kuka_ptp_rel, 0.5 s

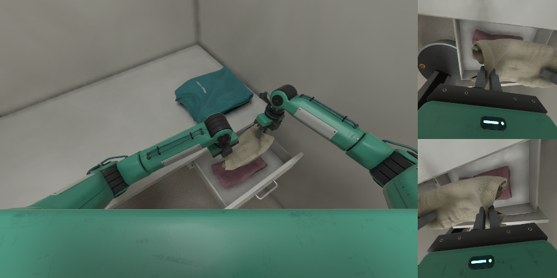R joints 44 40 -58 92 69 -88 13, 565 -224 914, -11 18 -98, 46 -86 -21, 10. L joints 36 10 -64 100 37 -94 98, 473 -68 915, 9 -18 -98, 47 -86 20, 10. Torso joints 790. Base. Head 0 57. Camera 126 -2 1567, 54 0 -84, 0 -100 0

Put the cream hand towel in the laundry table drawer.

R: PTP_REL {A1 -0.63, A2 -2.20, A3 -1.67, A4 -7.64, A5 -0.68, A6 3.10, A7 -10.43}
R: GRIP(5.1)
L: PTP_REL {A1 -2.21, A2 -2.20, A3 -1.61, A4 -6.02, A5 -4.24, A6 4.77, A7 4.11}
L: GRIP(6.2)
